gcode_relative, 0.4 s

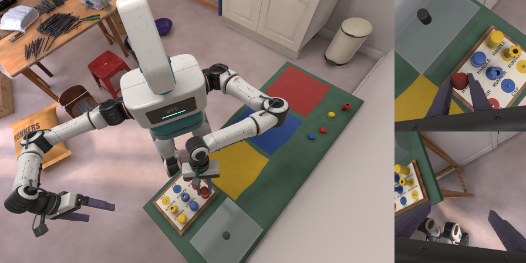R 410 -396 910, 20 35 -92, -6 -93 -37, 128. L 463 16 867, 33 -8 -94, -25 -97 0, 33. Base. Camera 624 16 1702, -45 6 -89, 32 94 -10

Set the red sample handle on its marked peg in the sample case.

T2 G91 G1 X0.4 Y-1.1 Z-12.4 A0.0 B0.0 C0.0 S26.4
